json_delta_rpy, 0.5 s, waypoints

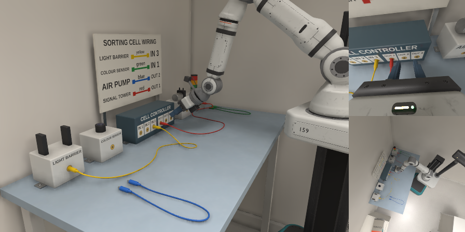R 262 -568 79, 23 -74 -63, -96 -29 0, 34. Base. Camera 1032 271 406, -65 -71 -29, -74 67 -1

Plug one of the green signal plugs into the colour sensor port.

{"arm": {"position": {"x": -190.8, "y": -44.5, "z": -1.9}, "rotation": {"roll": -0.7, "pitch": 0.0, "yaw": 0.0}}, "base": {"forward": 0.1, "left": 0.0, "turn_left": 0.0}}
